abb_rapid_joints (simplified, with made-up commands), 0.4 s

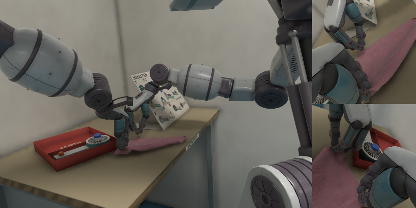R joints 54 7 -61 93 57 -71 -33, 515 268 49, 0 4 -100, -11 99 4, 0, tips 21 53 151, 30 66 154, 6 65 153. L joints 54 90 -88 134 6 -33 70, 387 351 43, 1 0 -100, -95 33 -1, 0, tips 22 -50 152, 30 -69 154, 6 -68 153. Torso joints 524. Base. Camera -432 378 358, 96 -20 -21, -22 -97 -8
T_ROB_R: MoveAbsJ [53.7,6.6,-61.1,92.6,57.0,-71.0,-32.8], v10, fine, tool0;
T_ROB_R: g_MoveTo 0.0;
T_ROB_R: Set_thumb [21.0,52.7,151.4];
T_ROB_R: Set_index [30.0,66.4,154.1];
T_ROB_R: Set_middle [5.9,65.0,152.7];
T_ROB_L: MoveAbsJ [54.5,89.8,-88.3,134.0,6.4,-33.0,69.9], v10, fine, tool0;
T_ROB_L: g_MoveTo 0.0;
T_ROB_L: Set_thumb [21.6,-50.1,151.5];
T_ROB_L: Set_index [30.2,-68.6,154.0];
T_ROB_L: Set_middle [6.2,-67.5,152.7];
Set_torso [523.9];
Set_base [0.0,0.0,0.0];

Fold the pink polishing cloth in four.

T_ROB_R: MoveAbsJ [54.9,5.6,-61.3,90.1,59.5,-71.5,-36.6], v30, fine, tool0;
T_ROB_R: g_MoveTo 39.8;
T_ROB_R: Set_thumb [21.2,25.7,153.4];
T_ROB_R: Set_index [30.1,89.7,154.4];
T_ROB_R: Set_middle [5.9,89.6,154.2];
T_ROB_L: MoveAbsJ [54.5,89.8,-88.3,133.9,6.5,-33.0,69.9], v10, fine, tool0;
T_ROB_L: Set_thumb [22.3,-55.0,149.9];
T_ROB_L: Set_index [29.7,-61.5,151.5];
T_ROB_L: Set_middle [6.2,-68.4,152.8];
Set_base [0.1,0.0,0.0];
